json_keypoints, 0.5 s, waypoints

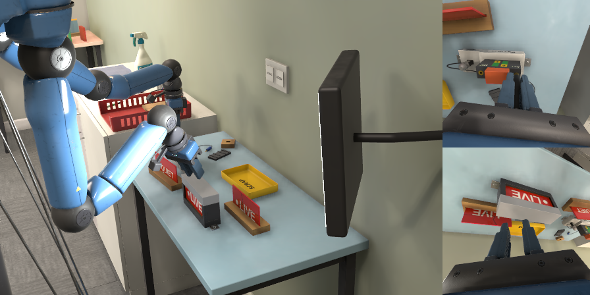R 463 -128 174, 47 16 -87, -32 95 0, 25. L 675 335 123, 0 0 -100, 33 94 0, 13. Base. Camera -258 -1331 824, 52 76 -38, 81 -58 -5
{"right": {"points": [406.3, -147.0, 277.8, 470.3, -149.4, 173.9, 455.9, -106.8, 173.8]}, "left": {"points": [675.6, 334.9, 243.2, 680.8, 350.4, 123.2, 669.7, 319.0, 123.2]}, "base": [0.0, 0.0, 0.000]}

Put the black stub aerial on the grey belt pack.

{"right": {"points": [406.5, -146.9, 277.8, 470.5, -149.4, 173.8, 456.1, -106.7, 173.7]}, "left": {"points": [674.7, 335.2, 242.7, 685.4, 336.3, 122.8, 665.6, 333.2, 122.7]}, "base": [-0.2, -0.2, 0.000]}
